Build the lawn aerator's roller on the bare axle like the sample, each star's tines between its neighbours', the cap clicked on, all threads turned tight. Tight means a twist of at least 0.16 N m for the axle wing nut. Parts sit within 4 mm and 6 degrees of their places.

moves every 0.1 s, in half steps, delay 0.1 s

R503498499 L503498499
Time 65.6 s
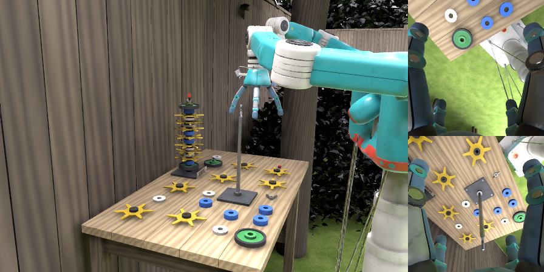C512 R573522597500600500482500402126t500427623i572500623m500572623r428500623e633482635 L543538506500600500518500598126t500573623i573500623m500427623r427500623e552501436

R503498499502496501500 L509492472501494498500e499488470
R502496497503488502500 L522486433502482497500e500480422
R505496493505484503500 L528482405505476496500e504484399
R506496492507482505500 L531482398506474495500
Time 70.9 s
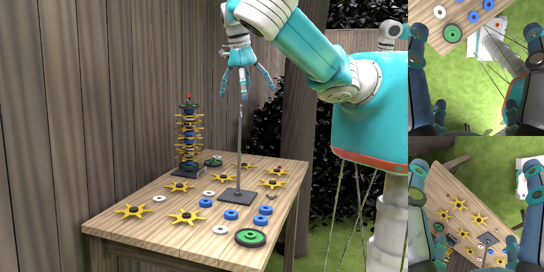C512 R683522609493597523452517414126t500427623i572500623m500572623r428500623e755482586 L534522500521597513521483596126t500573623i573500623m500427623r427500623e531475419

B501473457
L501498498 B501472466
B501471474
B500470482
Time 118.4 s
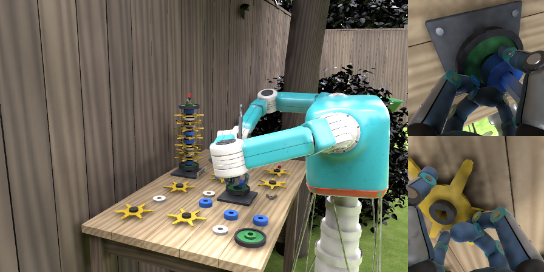C512 R534632610484598513510515402032t500437623i489500604m500482579r439500623e580549657 L534620559518594529475476594012t500542624i489500603m500517579r466500624e521565472

hold
hold
hold
hold
R500494500
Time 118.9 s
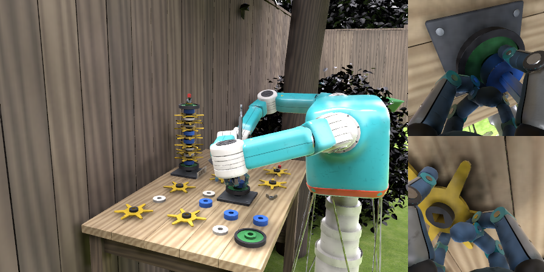C512 R534633610484598513510514402032t500437623i489500604m500482579r439500623e580550657 L534620559518594529476476594012t500542624i489500603m500517579r466500624e521565472

hold
hold
hold
Lt500515499r489500501
Lt500517499
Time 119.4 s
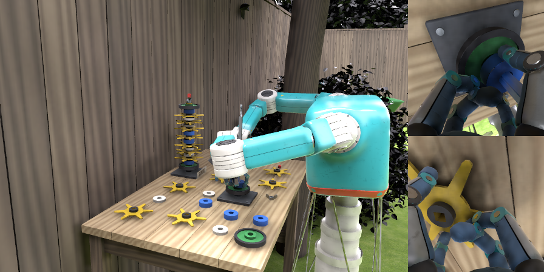C512 R534633610484598513510515402032t500437623i489500604m500482579r439500623e580549657 L534620559518594529476476594012t500543624i489500603m500517579r466500624e521565472

Lt500517498
L502498501t500513498r489500500
Lt500506500r489500500
Lr489500499
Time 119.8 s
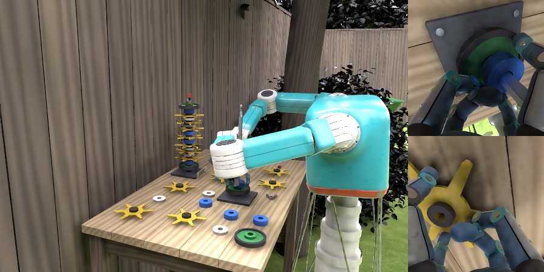C512 R534633610484598513510515402032t500437623i489500604m500482579r439500623e580549657 L534620559518594529476476594031t500562622i489500603m500517579r453500625e521565472

Lr489500499
Lr491500498
hold
hold
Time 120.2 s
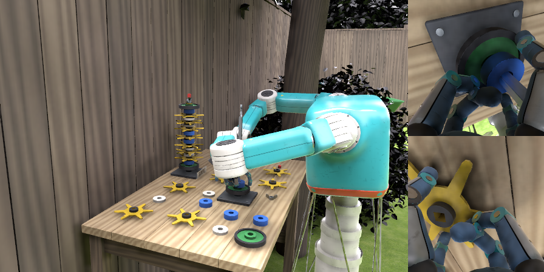C512 R534633610484598513510515402032t500437623i489500604m500482579r439500623e580550657 L534620559518594529476476594032t500563623i489500603m500517579r441500624e521565472

Rt500510500r511500501
hold
Rr511500501
Rr511500500
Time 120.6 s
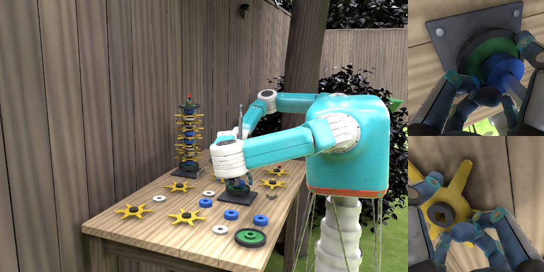C512 R534633610484598513510515402024t500445623i489500604m500482579r446500624e580550657 L534620559518594529476476594032t500563623i489500603m500517579r439500623e521565472

Rt500505499r511500500
hold
Rt500506499
Rt500507500
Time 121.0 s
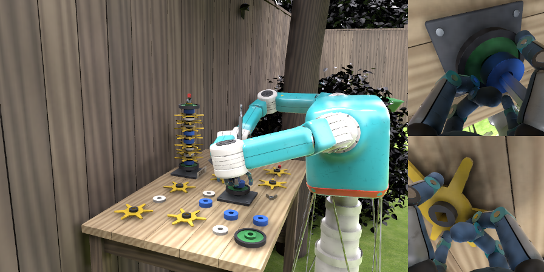C512 R534633610484598513510514402024t500445622i489500604m500482579r448500624e580550657 L534620559518594529476476594032t500563623i489500603m500517579r439500623e521565472

Rt500508501
Rt500509502
hold
hold
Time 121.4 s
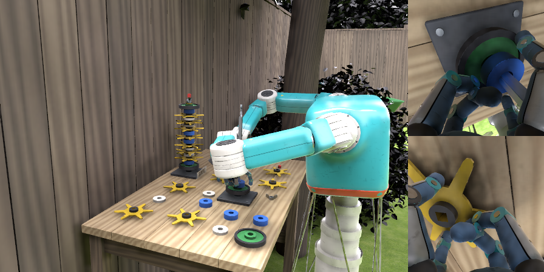C512 R534633610484598513510514402023t500446623i489500604m500482579r448500624e580550657 L534620559518594529476476594032t500563623i489500603m500517579r439500623e521565472

R501452498 L499482497
R501404498500496500500 L496466492
R501384498500486500500 L490466479
R504388498500474500500 L482474466
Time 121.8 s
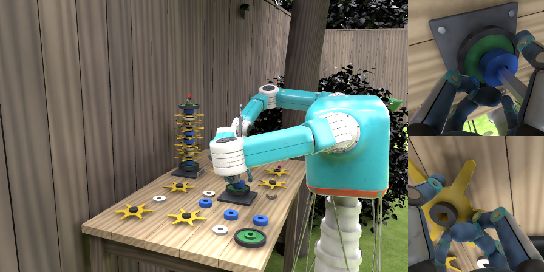C512 R533620610483598512512514402022t500447624i489500604m500482579r447500624e581544658 L534616558518594529476476594032t500563623i489500603m500517579r439500623e521563471

R502388497500468500500 L477478460
R502388497500464500500 L476482457
R501390498500462500500 L477486455
R501390498500462500500e524444507 L479490452500498500500
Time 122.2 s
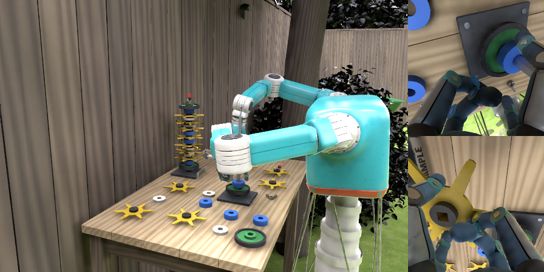C512 R534595609481598508536514408022t500447624i489500604m500482579r447500624e586531662 L528612549518594529475476594032t500563623i489500603m500517579r439500623e523559463

R502390497500464500500 L482492452499496502500
R502388497502462501500 L485494451499494502500
R503390499502462501500 L489498449500492500500
R502392497500464500500 L492502448500490500500
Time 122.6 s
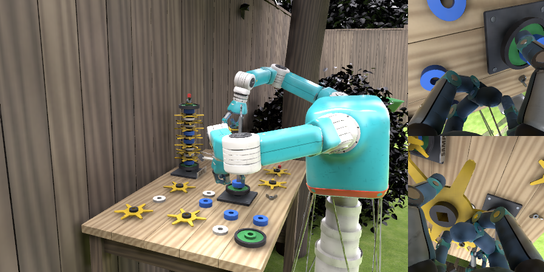C512 R534572609479598502561515422022t500447624i489500604m500482579r447500624e591519663 L524611539517594530472476593032t500563623i489500603m500517579r439500623e527556453

R502392494500464500500 L492504448500490500500e527478460
R503398492500462500500 L492504448500490500500
R503406488500462500500 L494504448500490500500
R504416483500462500500 L494506448500490500500
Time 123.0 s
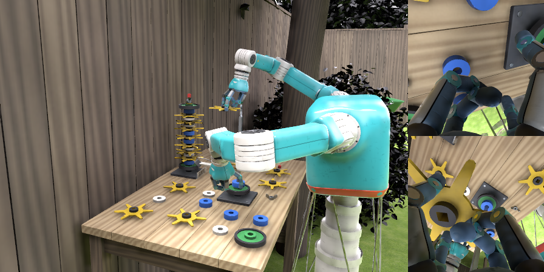C512 R534549607480598496580514442022t500447624i489500604m500482579r447500624e594512661 L522612527514594531465476590032t500563623i489500603m500517579r439500623e533552443

R504426476500462500500 L492504448500490500500
R506436470500464500500 L492504448498490499500
R508446464502464501500 L494504448500490500500
R508458460502462501500 L493504449500490500500
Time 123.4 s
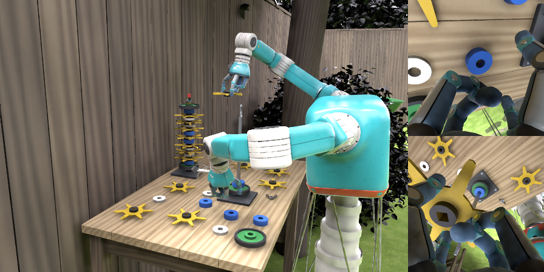C512 R535534602482598491593514467022t500447624i489500604m500482579r447500624e593507656 L520614516512594532458476588032t500563623i489500603m500517579r439500623e540548435

R508466452499462502500 L493504449500490500500
R508476450499464502500 L493506449500490500500
R509486444500464500500 L493506447500490500500
R511494437500464500500 L493504447500490500500
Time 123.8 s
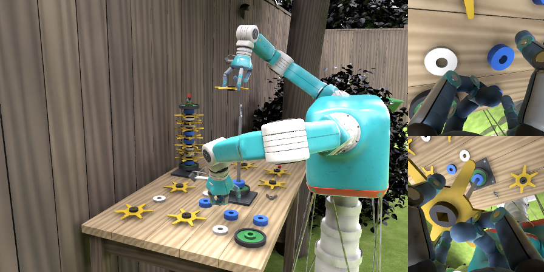C512 R536528591485598486599515495022t500447624i489500604m500482579r447500624e590505648 L518616505510594533451476584032t500563623i489500603m500517579r439500623e548543429

R511498435500462500500 L493504449500490500500
R511500435500464500500 L493504449500490500500
R511500435499464502500 L493504449500490500500
R510500439497466501500 L494504452500490500500
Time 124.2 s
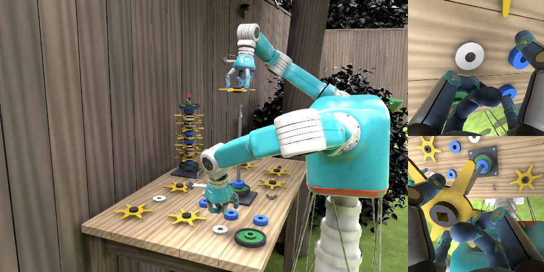C512 R538529576490598483596514523022t500447624i489500604m500482579r447500624e586505639 L516617493507594534445476580032t500563623i489500603m500517579r439500623e554537426

R508498464498480499500 L499502470
R503496488500492500500 L500498490499498502500
hold
hold
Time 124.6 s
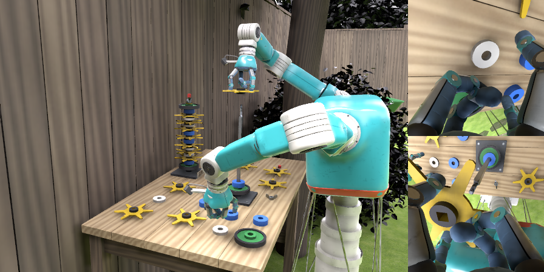C512 R539529570492598481592514536022t500447624i489500604m500482579r447500624e584505633 L515618488505594534442476578032t500563623i489500603m500517579r439500623e557534424

R507516514
R512532528499502502500
R510534524 L502498501
R504530508
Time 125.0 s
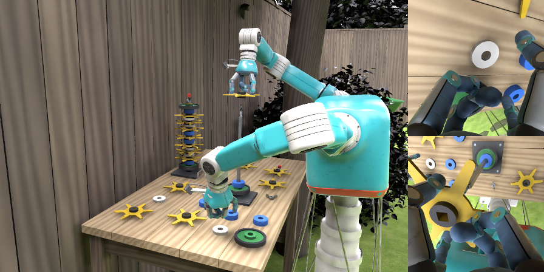C512 R541534574491598481592515535022t500447624i489500604m500482579r447500624e584507638 L515618488505594533442476578032t500563623i489500603m500517579r439500623e557534424

R501530498
R500530500
R502532501
R503534499
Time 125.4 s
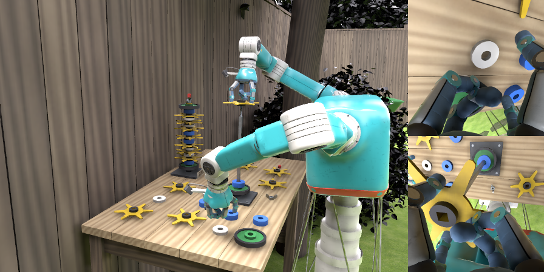C512 R541541574491598481592515535022t500447624i489500604m500482579r447500624e583511642 L515618488505594533442476578032t500563623i489500603m500517579r439500623e557534424

R501538498
R503540499
R503546499
R500552500
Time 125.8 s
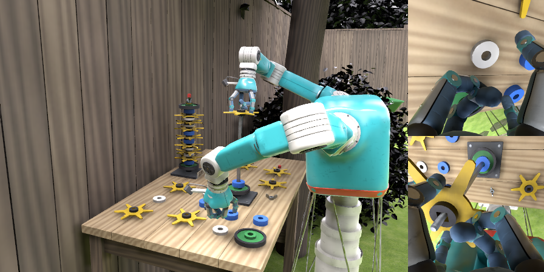C512 R541551574491598481592515535022t500447624i489500604m500482579r447500624e582516644 L515618488505594533442476578032t500563623i489500603m500517579r439500623e557534424

R501570498
R501588498
R501598498
R501600498
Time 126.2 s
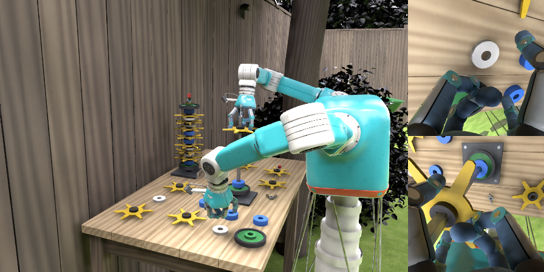C512 R541568574491598481592515535022t500447624i489500604m500482579r447500624e580523647 L515618488505594533442476578032t500563623i489500603m500517579r439500623e557534424

R502596501
R502594501
R501598498
R501598498 L500504500
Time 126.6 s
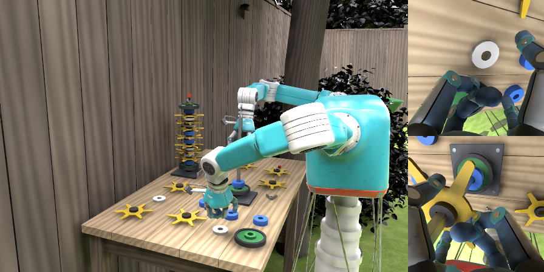C512 R541591574491598481592515535022t500447624i489500604m500482579r447500624e578535649 L515618488505594533442476578032t500563623i489500603m500517579r439500623e557534424

R501596498 L502534504
R501590498 L503564509501500498500
R500566500 L504568508
R500536500 L503556502
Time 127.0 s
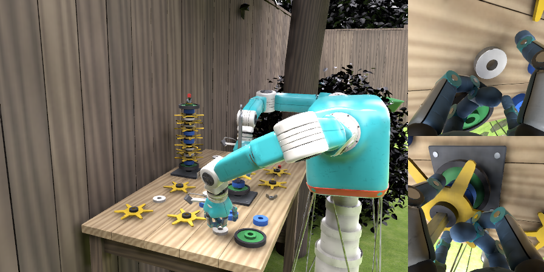C512 R541613574492598481592515535022t500447624i489500604m500482579r447500624e576548649 L515628490506594534442476578032t500563623i489500603m500517579r439500623e555540425

R503514499500500500500 L503530499
hold
hold
L500496500
hold
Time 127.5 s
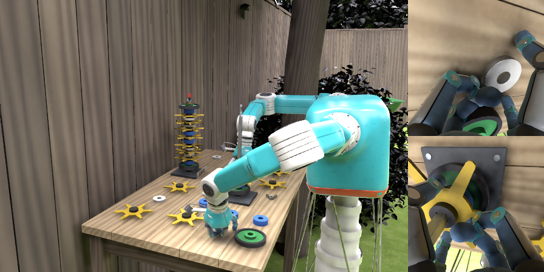C512 R541616574491598481592515535022t500447624i489500604m500482579r447500624e576551649 L516634490506594534442476578032t500563623i489500603m500517579r439500623e553545425

hold
L500496500
L499496502
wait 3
Rt500490499r493500500
Rt500487498r492500499
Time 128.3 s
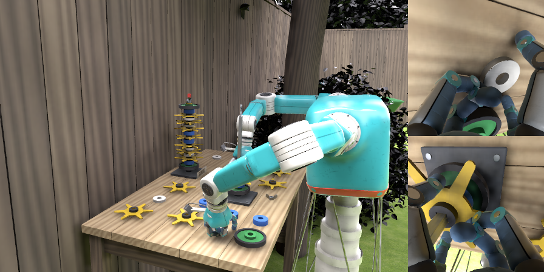C512 R541616574491598481592515535022t500447624i489500604m500482579r447500624e576551649 L515634490506594534442476578032t500563623i489500603m500517579r439500623e552545426

Rt500484496r490500498
Rt500490498r492500499
Rt500498500r497500500
Rt500504502r501500500
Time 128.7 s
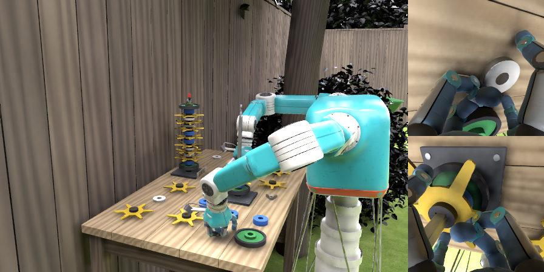C512 R541616574492598481592515535037t500432621i489500604m500482579r438500623e576551649 L515634490506594534442476578032t500563623i489500603m500517579r439500623e552545426

Rt500505502
Rt500504501r502500500
hold
hold
Lt500482501r511500501
